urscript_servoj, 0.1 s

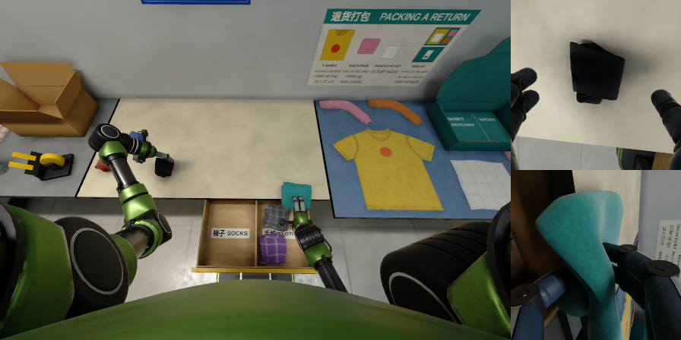R joints -19 -35 110 -11 -48 24, 389 -177 818, 93 0 -37, 37 0 93, 10, tips 0 -16 146, 12 11 148, -12 12 147. L joints 33 18 87 40 -112 65, 547 431 908, 24 6 -97, 0 -100 -6, 110, tips 0 64 146, 12 -63 147, -12 -63 146. Torso joints 678. Base. Head 0 62. Camera 96 1 1665, 47 0 -88, 0 -100 0
servoj([-0.3237, -0.6182, 1.9253, -0.1982, -0.8436, 0.4225]) # right
rq_move(235) # right
set_thumb([0.000, -0.016, 0.146]) # right
set_index([0.012, 0.011, 0.148]) # right
set_middle([-0.012, 0.012, 0.147]) # right
servoj([0.5733, 0.3142, 1.5268, 0.7011, -1.9541, 1.1349]) # left
rq_move(34) # left
set_thumb([0.000, 0.064, 0.146]) # left
set_index([0.012, -0.063, 0.147]) # left
set_middle([-0.012, -0.063, 0.146]) # left
set_torso([0.678])
set_base([0.000, 0.000, 0.0000])
set_head([0.0002, 1.0835])

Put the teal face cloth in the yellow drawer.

servoj([-0.3502, -0.6484, 1.9696, -0.2114, -0.8624, 0.4518]) # right
rq_move(255) # right
set_thumb([0.000, -0.002, 0.141]) # right
set_index([0.012, 0.000, 0.144]) # right
set_middle([-0.012, 0.002, 0.144]) # right
rq_move(33) # left
set_middle([-0.012, -0.063, 0.147]) # left
set_base([0.000, 0.000, -0.0001])
set_head([0.0028, 1.0831])
